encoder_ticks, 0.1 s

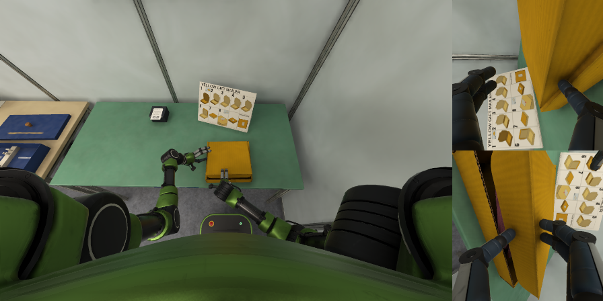R joints -53 -14 99 -12 -77 54, 392 10 121, 81 1 -58, 58 1 81, 36, tips 0 -27 145, 12 25 146, -12 26 146. L joints 12 1 75 35 -72 -88, 525 123 130, 40 -87 -27, -11 25 -96, 94, tips 0 56 145, 12 -55 147, -12 -55 147. Torso joints 806. Base. Head 0 62. Camera 93 0 993, 47 0 -88, 0 -100 0
1445,1893,3173,1916,1176,2663,36,0,-27,145,12,25,146,-12,26,146,2189,2065,2904,2448,1230,1052,94,0,56,145,12,-55,147,-12,-55,147,806,0,0,2048,2048,2753

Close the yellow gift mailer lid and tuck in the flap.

1443,1895,3158,1906,1194,2669,37,0,-28,146,12,26,147,-12,26,147,2189,2066,2892,2449,1236,1046,114,0,75,140,12,-56,147,-12,-56,147,806,0,0,2048,2048,2753
